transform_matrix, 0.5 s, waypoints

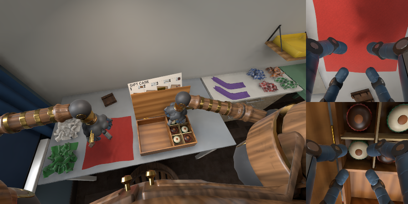R 463 -234 116, 11 2 -99, -69 72 -6, 57, tips 0 -38 179, 38 0 178, 0 38 179, -38 0 179. L 412 231 199, 0 0 -100, -69 72 0, 57, tips 0 38 179, 38 0 179, 0 -39 179, -39 0 179. Base. Camera 105 -14 910, 55 -11 -83, -19 -98 0
right matrix: -0.712 -0.694 0.106 0.463 -0.697 0.717 0.016 -0.234 -0.088 -0.062 -0.994 0.116; gripper: 0.057; thumb: 0.000 -0.038 0.179; index: 0.038 0.000 0.178; middle: 0.000 0.038 0.179; ring: -0.038 0.000 0.179
left matrix: -0.720 -0.694 0.001 0.412 -0.694 0.720 0.001 0.231 -0.002 0.000 -1.000 0.199; gripper: 0.057; thumb: 0.000 0.038 0.179; index: 0.038 0.000 0.179; middle: 0.000 -0.039 0.179; ring: -0.039 0.000 0.179
base: 0.000 0.000 0.000

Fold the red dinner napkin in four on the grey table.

right matrix: -0.712 -0.694 0.105 0.455 -0.697 0.717 0.017 -0.234 -0.087 -0.062 -0.994 0.130; gripper: 0.044; thumb: 0.000 -0.031 0.179; index: 0.032 0.000 0.178; middle: 0.000 0.032 0.179; ring: -0.031 0.000 0.179
left matrix: -0.720 -0.694 0.001 0.412 -0.694 0.720 0.001 0.231 -0.001 0.000 -1.000 0.199; index: 0.039 0.000 0.179; middle: 0.000 -0.038 0.179
